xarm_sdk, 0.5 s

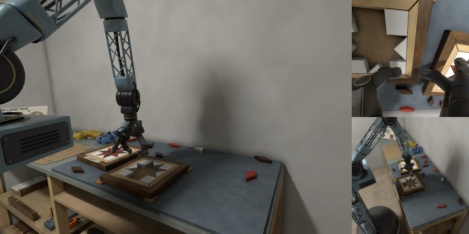R 596 -12 88, 12 4 -99, 18 98 6, 39, tips 0 -32 158, 30 112 167, 0 30 160, -30 112 167. Base. Camera -182 -535 420, 92 36 -17, 36 -93 -4
arm.set_servo_cartesian([595.5, -11.9, 88.0, 176.3, 6.3, 169.5])
arm.set_gripper_position(220)
arm.move_thumb(0.0, -32.3, 157.6)
arm.move_index(30.3, 112.2, 167.0)
arm.move_middle(0.0, 30.4, 160.0)
arm.move_ring(-30.3, 112.3, 167.1)
base.move(0.0, 0.0, 0.0)

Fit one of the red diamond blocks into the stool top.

arm.set_servo_cartesian([736.9, 55.0, 91.4, 175.8, 3.8, 172.7])
arm.set_gripper_position(215)
arm.move_thumb(0.0, -32.6, 157.9)
arm.move_index(30.3, 124.2, 157.3)
arm.move_middle(0.0, 29.4, 160.1)
arm.move_ring(-30.3, 124.0, 157.7)
base.move(0.1, 0.0, 0.0)
